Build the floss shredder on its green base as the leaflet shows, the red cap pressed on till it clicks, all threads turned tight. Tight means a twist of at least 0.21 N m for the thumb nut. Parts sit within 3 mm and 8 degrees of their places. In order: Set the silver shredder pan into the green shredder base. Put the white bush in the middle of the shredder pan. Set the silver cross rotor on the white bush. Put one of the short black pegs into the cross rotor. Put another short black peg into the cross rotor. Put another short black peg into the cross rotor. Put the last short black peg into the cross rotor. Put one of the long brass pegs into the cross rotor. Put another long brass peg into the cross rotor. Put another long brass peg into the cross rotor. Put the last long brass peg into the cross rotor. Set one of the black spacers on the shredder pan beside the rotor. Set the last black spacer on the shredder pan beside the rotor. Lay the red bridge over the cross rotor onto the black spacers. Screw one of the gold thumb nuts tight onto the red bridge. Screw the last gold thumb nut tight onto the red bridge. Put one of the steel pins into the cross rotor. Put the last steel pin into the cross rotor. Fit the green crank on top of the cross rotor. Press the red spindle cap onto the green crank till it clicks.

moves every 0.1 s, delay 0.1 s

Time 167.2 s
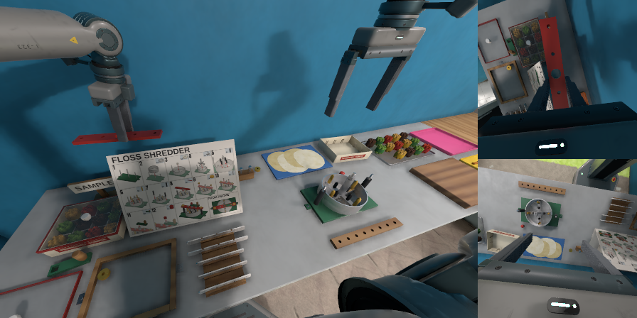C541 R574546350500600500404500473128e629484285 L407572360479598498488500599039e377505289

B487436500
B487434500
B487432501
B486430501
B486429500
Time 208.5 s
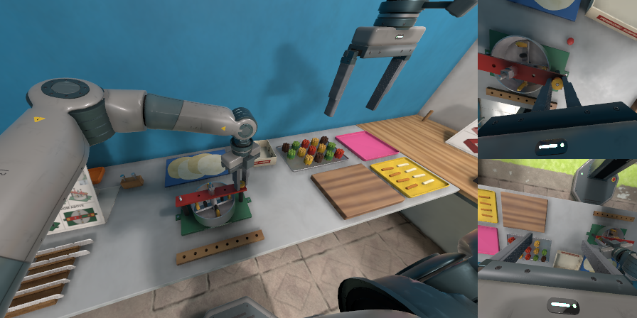C541 R574546350500600500404500473128e628484284 L501620347500600500583500555027e423532320

L499500497500564500500
L499500497499564500500
L499500497499564500500
L499500497500564500500e499506501
L498500497500564500500
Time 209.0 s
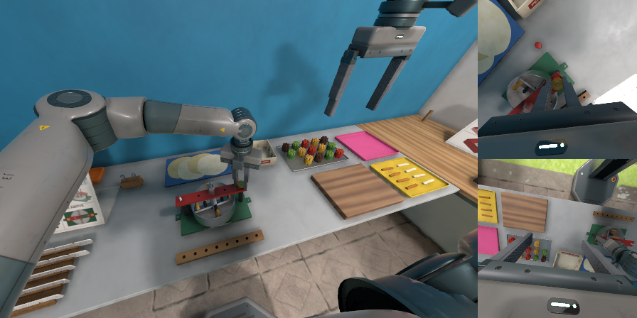C541 R574546350500600500404500473128e628484284 L501620347500600501592500461027e421537320

L498500497500564501500
L498500497500564501500
L498500497500564501500
L498500498500564501500
L498500498500564501500
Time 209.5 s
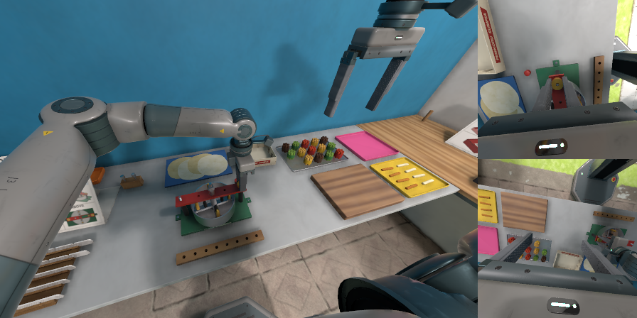C541 R574546350500600500404500473128e628484284 L501620346500600500508500400027e420541321

L498500498500564501500
L498500498500564501500
L498500498500564501500
L498500498500564501500
L498500499501563500500
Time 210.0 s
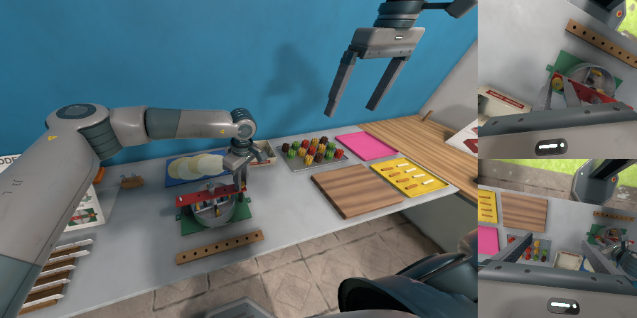C541 R574546350500600500404500473128e628484284 L501620346500600500427500432027e420544321

L498500499501563500500e500500500
L498500499501563500500
L498500499501563500500
L499500499501563500500
L499500499501563500500
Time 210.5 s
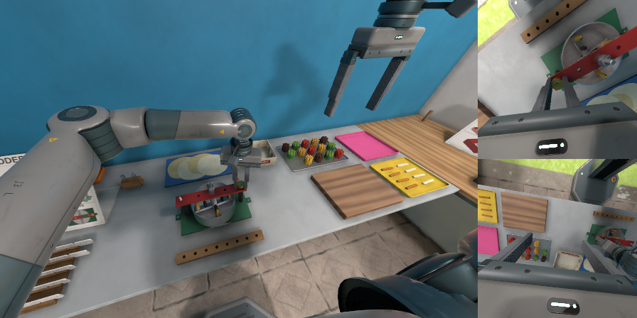C541 R574546350500600500404500473128e627484284 L500620346500600500403500523027e419545321

L499500499500564500500
L499500499500552500500
L499500499500531500500
hold
hold
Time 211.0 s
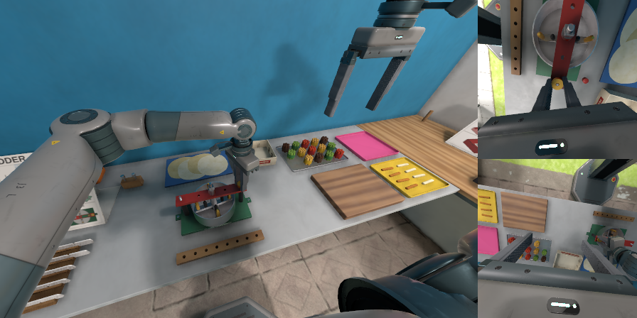C541 R574546350500600500404500473128e628484284 L500620346500600500445500584027e419547321

hold
L499500499501500500513
hold
hold
hold
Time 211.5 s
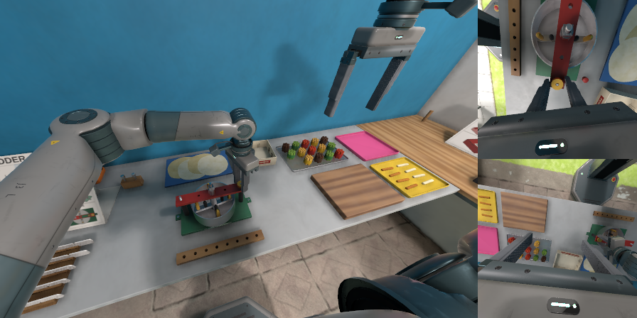C541 R574546350500600500404500473128e628484284 L500620346500600501446500584040e419547321

hold
L500500498
L500500498500496500500
L500500498500478500500
L499501499500458500500
L499501499500444500500
L499500499500439500500
L500500499500437499500e502493500
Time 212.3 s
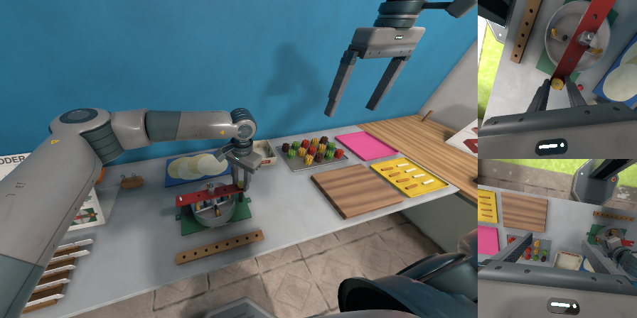C541 R574546350500600500404500473128e628484284 L500620346500600500411499546040e420546321

L500500499500437499500
L499500498500437500500
L499500498500437500500
L499500499500437500500
L500501499500438500500
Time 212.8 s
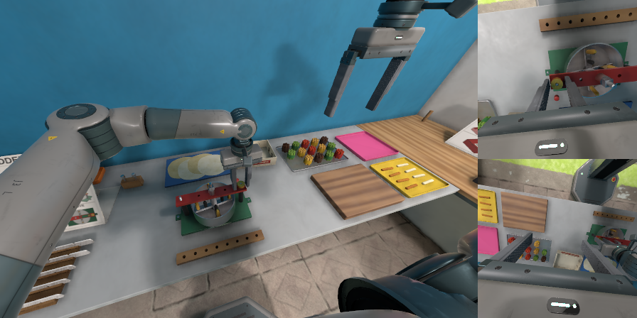C541 R574546350500600500404500473128e628484284 L500620346500600500408500460040e420544321

L500501499501438500500
L499501498501438500500
L499500498501437499500
L499500499500437499500
L499500499500437499500e501491499
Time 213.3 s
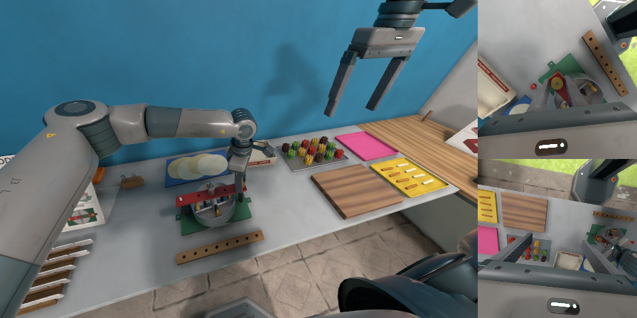C541 R574546350500600500404500473128e628484284 L500620346500600500482500402040e420542321

L499500499500437500500
L500500499500438500500
L500501498500438500500
L499500499500438500500
L499500499501437500500
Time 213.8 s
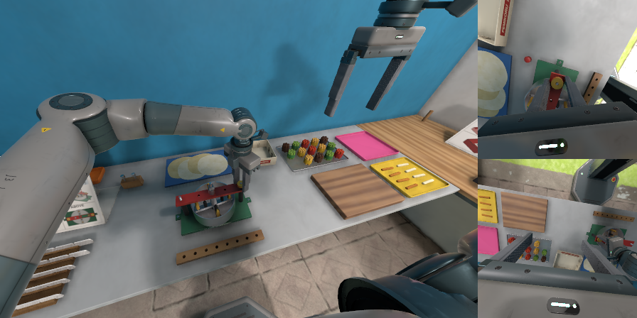C541 R574546350500600500404500473128e627484284 L500620346500600500578500437040e421538321

L499500499501437500500
L500501498500437500500
L500500499500437500500
L499500499500438500500
L499500499501438500500
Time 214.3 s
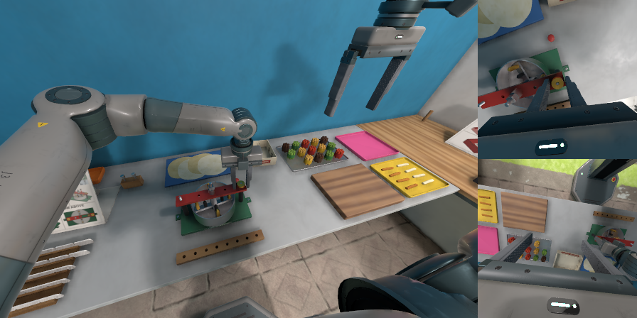C541 R574546350500600500404500473128e628484284 L501620346500600500598500521040e422535320

L499501498501437500500e503487498
L499500498500437500500
L499500499500441499500
L499501499500459500500
hold
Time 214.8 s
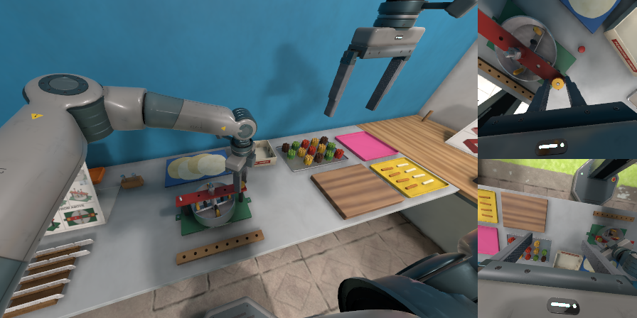C541 R574546350500600500404500473128e628484285 L500620346500600500538500593040e423530319

hold
hold
hold
L500500499500500500460
hold
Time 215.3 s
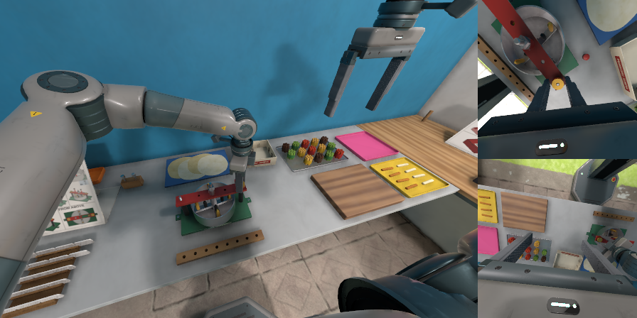C541 R574546350500600500404500473128e628484284 L500620346499600500521500598039e424529319

hold
hold
L499500498500512500500
L499500498500533500500
L499500498500551500500
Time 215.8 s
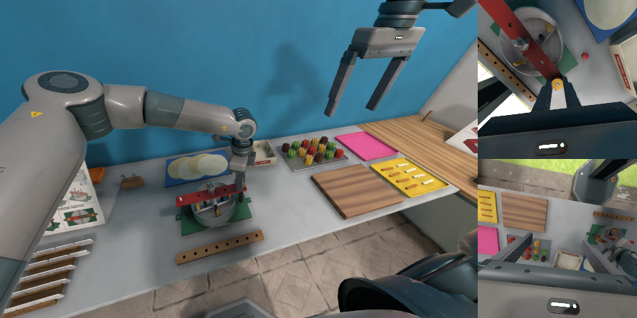C541 R574546350500600500404500473128e628484284 L500620346499600500529500596027e424529319

L499500498500560500500
L499500498500562500500
L499500497500563500500
L499500497500563500500
L499500497499563500500
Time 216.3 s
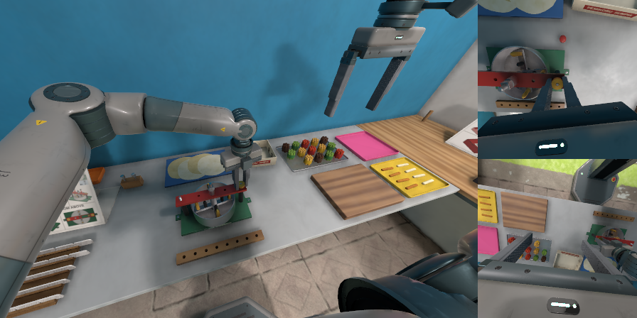C541 R574546350500600500404500473128e628484284 L500620346500600501594500535027e422534320

L499500497499563500500
L499500497500563500500
L499500497500563500500e500506501
L498500497500563501500
L498500497500564501500
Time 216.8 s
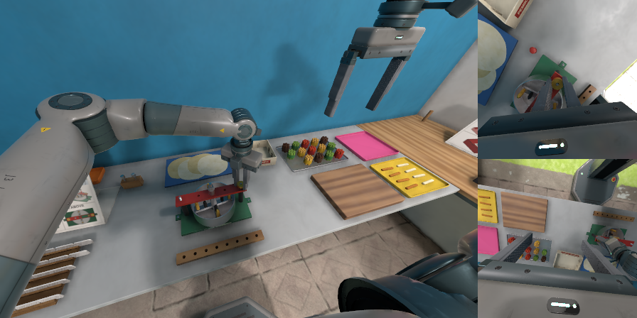C541 R574546350500600500404500473128e628484284 L501620346500600501581500442027e421538320

L498500497500564501500
L498500498500563501500
L498500498500563501500
L498500498500563501500
L498500498500564501500
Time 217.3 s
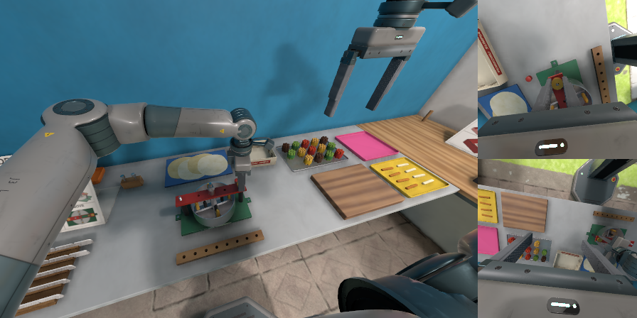C541 R574546350500600500404500473128e628484284 L501620346500600500497500400027e420542321

L498500498500563501500
L498500498500563501500
L498500498501563501500
L498500499501563500500
L498500499500563500500e500501500
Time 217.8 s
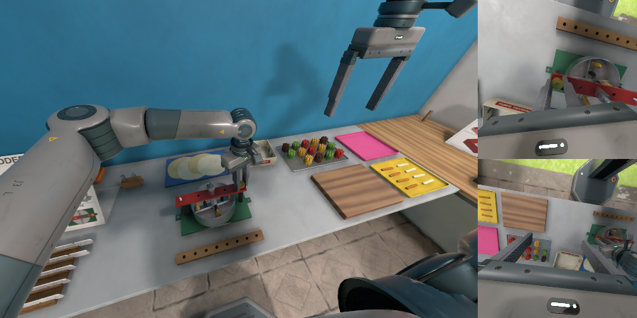C541 R574546350500600500404500473128e627484284 L501620346500600500415500448027e420545321

L498500499500563500500
L498500499500563500500
L499500499500563500500
L499500499500562500500
L499500499500562500500
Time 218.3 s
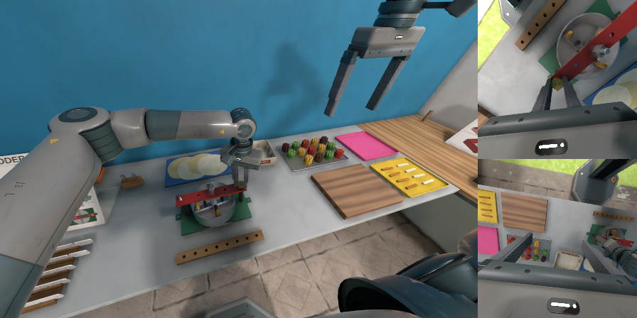C541 R574546350500600500404500473128e627484284 L500620346500600500409500542027e420546321

L499500499500551500500
L499500499500531500500
hold
hold
hold
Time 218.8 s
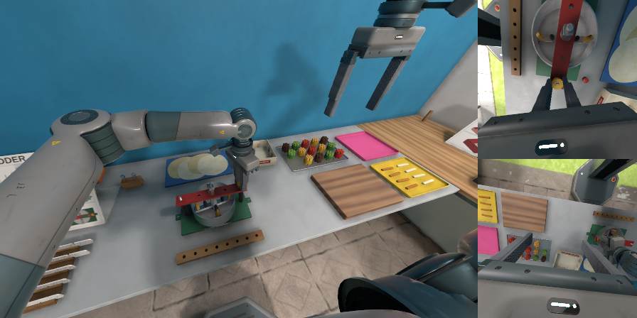C541 R574546350500600500404500473128e628484284 L500620346500600500445500584027e419547321

L499500498500500500513
hold
hold
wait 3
L500500499500496500500
L500500499500478500500
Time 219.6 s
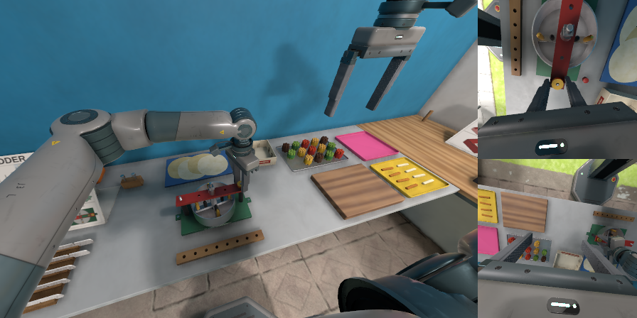C541 R574546350500600500404500473128e628484284 L500620346500600500445500584040e419547321

L500500499501458500500
L499501499501444500500
L499501499500439500500e502494500
L499501499500437499500
L500500499500437499500
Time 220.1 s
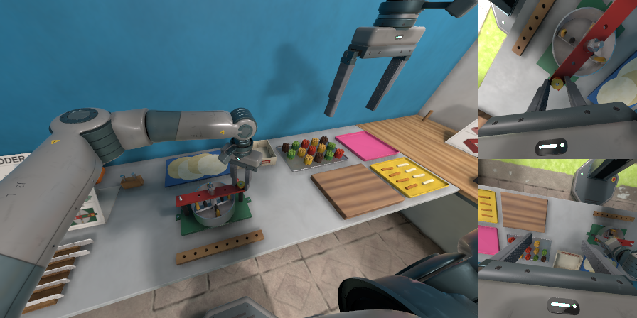C541 R574546350500600500404500473128e628484284 L500620346499600500404499528040e420545321

L499500498500437500500
L499500498500437500500
L499500499500437500500
L500500499501438500500
L500500499501438500500
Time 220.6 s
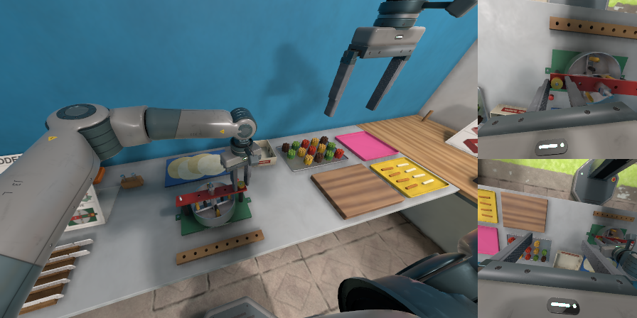C541 R574546350500600500404500473128e628484284 L500620346500600500418500443040e420544321

L500501498501438499500
L499501498500437499500e502493500
L499501499500437499500
L499500499500437500500
L500500499500438500500
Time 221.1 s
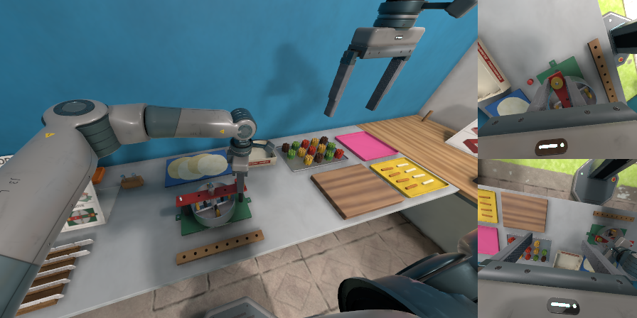C541 R574546350500600500404500473128e628484284 L500620346500600500502500400040e420542321

L499500499500438500500
L499500499500437500500
L499501498501437500500
L500500498501437500500e503490499
L500500499501438500500
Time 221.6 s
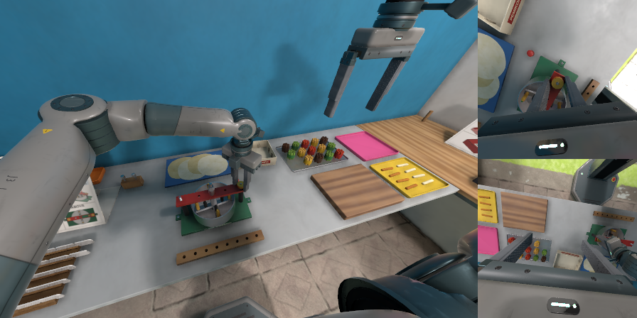C541 R574546350500600500404500473128e628484284 L500620346500600500584500446040e421539321

L499500499500438500500
L499501499500437499500
L499500499500437499500
L499500499500437500500
L499500499500438500500e504487498
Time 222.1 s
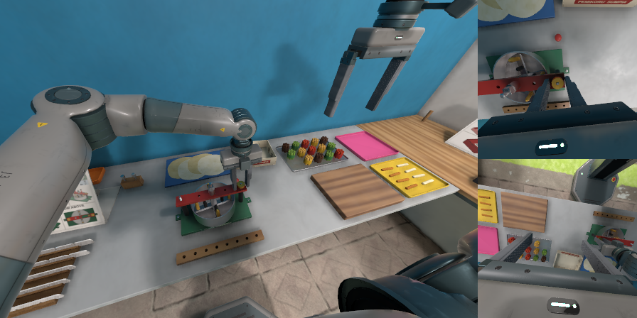C541 R574546350500600500404500473128e628484284 L500620346500600500592500540040e421535320

L500501498500438500500
L499500499500441500500
L499500499500459500500
L499500499500480500500
hold
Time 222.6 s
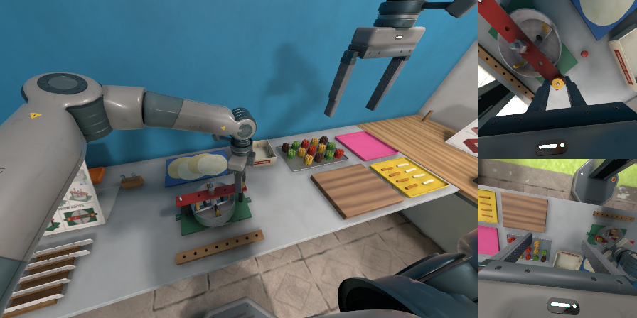C541 R574546350500600500404500473128e627484284 L500620346500600500523500597040e423530319

hold
hold
L500501498501500500460
hold
L499500498500500500500
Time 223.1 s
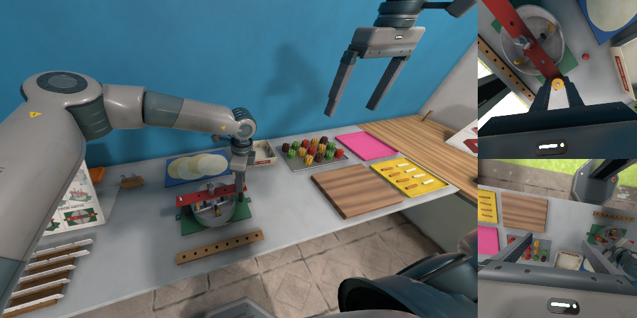C541 R574546350500600500404500473128e628484284 L500620347500600500521500598027e423529319

hold
L499500498500512500500
L499500498500533500500
L499500498500551500500
L499500498500560500500
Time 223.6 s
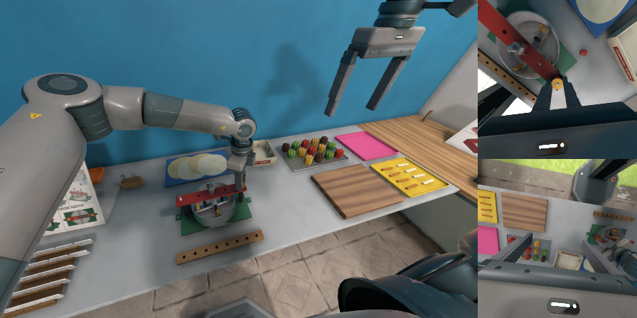C541 R574546350500600500404500473128e628484284 L500620346500600500551500586027e422531319

L499500498500562500500
L499500498500563500500
L499500498500563500500
L499500497500563500500
L499500497500563501500
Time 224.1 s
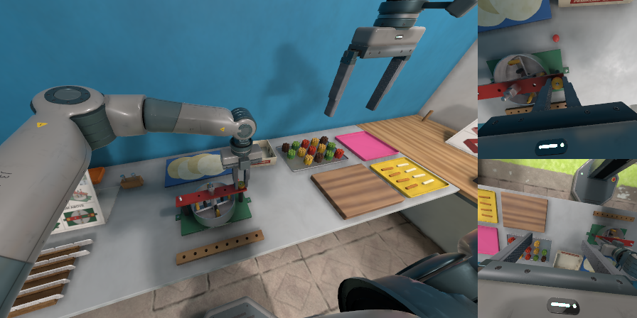C541 R574546350500600500404500473128e628484284 L501620346500600500599500516027e421535320

L499500497500564501500
L499500497500564500500
L498500497500564500500e500506501
L498500497500563501500
L498500498500563501500
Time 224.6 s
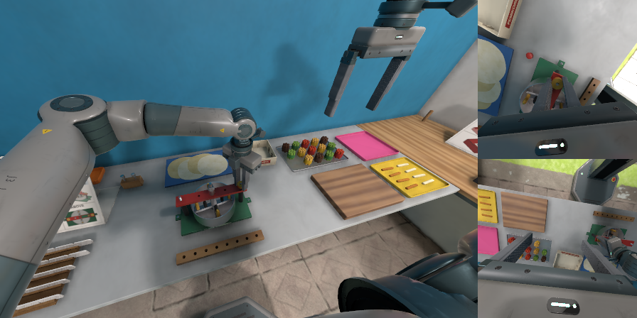C541 R574546350500600500404500473128e627484284 L501620346500600500560500420027e420540320

L498500498500563500500
L498500498500563500500
L498500498500563500500
L498500498501563500500
L498500498501564500500
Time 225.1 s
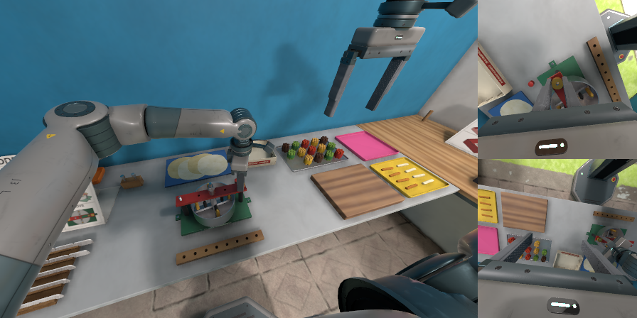C541 R574546350500600500404500473128e627484284 L501620346500600500477500403027e420543321

L498500498500564500500
L498500498500564500500
L498500498500564500500e500501500
L498500498500563500500
L498500498500563500500
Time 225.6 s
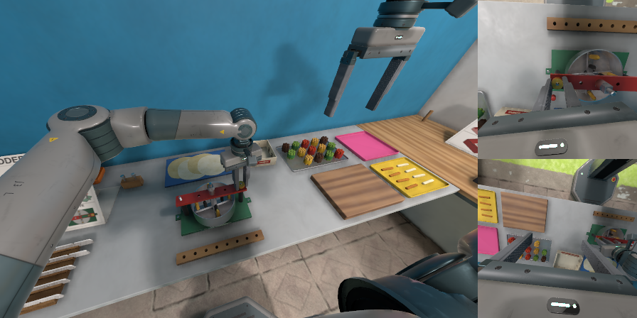C541 R574546350500600500404500473128e627484284 L501620346500600500406500466027e420545321

L498500499500563500500
L499500499500563500500
L499500499500563500500
L499500498500563500500
L499500498500551500500
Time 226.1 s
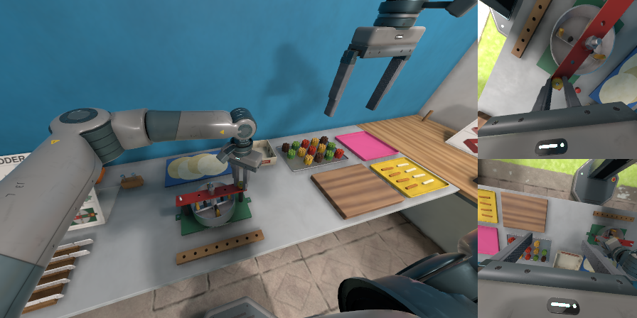C541 R574546350500600500404500473128e627484284 L501620346500600500419500559027e420546321

L499500498500531500500
hold
hold
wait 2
L499500498500500500513
hold
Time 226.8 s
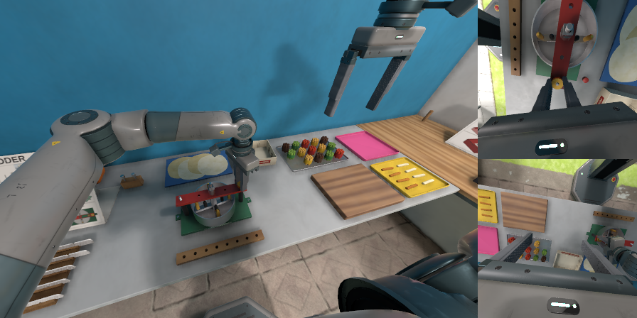C541 R574546350500600500404500473128e628484284 L500620346500600500446500584027e419547321

hold
hold
hold
hold
L499500499500488500500
L499500499500468500500
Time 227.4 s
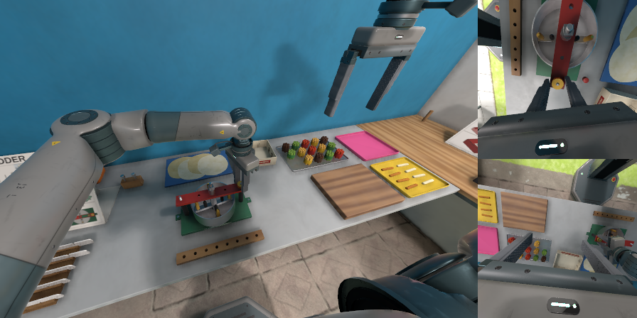C541 R574546350500600500404500473128e628484284 L500620346500600500443500582040e419547321

L499500499500449500500
L500501499501440500500e502494500
L500501499501438500500
L500500498500438500500
L499500498500438499500
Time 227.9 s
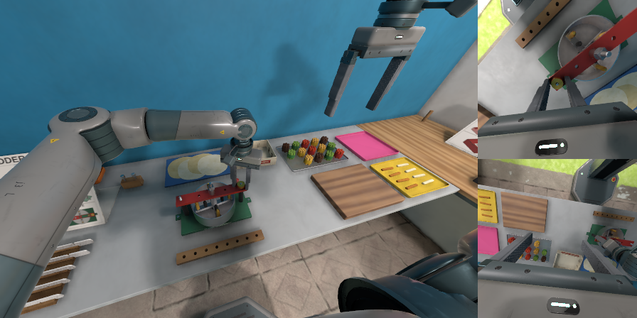C541 R574546350500600500404500473128e628484284 L500620346500600501402499518040e420546321

L499500499500437499500
L499501499500437500500
L499500499500437500500
L500500499500438500500e503493500
L500500499501438500500
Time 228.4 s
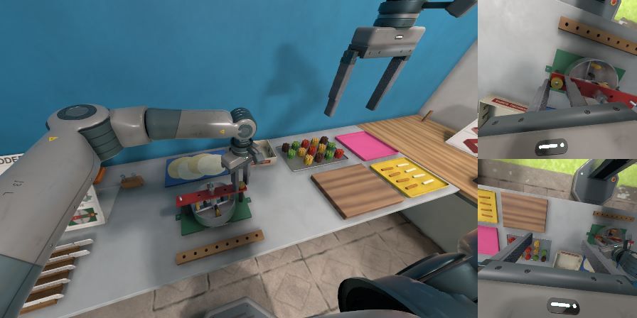C541 R574546350500600500404500473128e628484284 L500620346500600500438500422040e420544321

L500500499501437500500
L499501498500437499500
L499501498500437499500
L499501499500438499500
L499500499500438500500e502490499
